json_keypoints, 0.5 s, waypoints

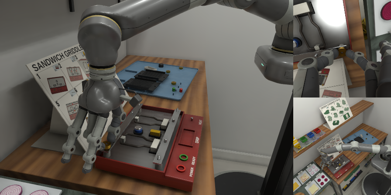R 611 519 945, 0 0 -100, 32 95 0, 17, tips 0 -21 175, 30 99 175, 0 19 177, -30 106 171. Base. Camera 403 980 1301, 20 -89 -42, -97 -23 3
{"arm": {"points": [610.9, 519.0, 1065.3, 605.3, 501.6, 945.2, 617.1, 536.9, 945.3], "thumb": [0.0, -21.1, 175.2], "index": [30.3, 98.7, 175.2], "middle": [0.0, 19.4, 177.4], "ring": [-30.3, 105.5, 171.3]}, "base": [0.0, 0.0, 0.000]}

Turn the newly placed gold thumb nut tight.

{"arm": {"points": [610.9, 518.7, 1065.2, 592.3, 508.5, 945.2, 629.5, 529.9, 945.3], "thumb": [0.0, -24.4, 175.3], "index": [30.3, 98.8, 174.6], "middle": [0.0, 23.0, 177.9], "ring": [-30.3, 105.3, 171.5]}}
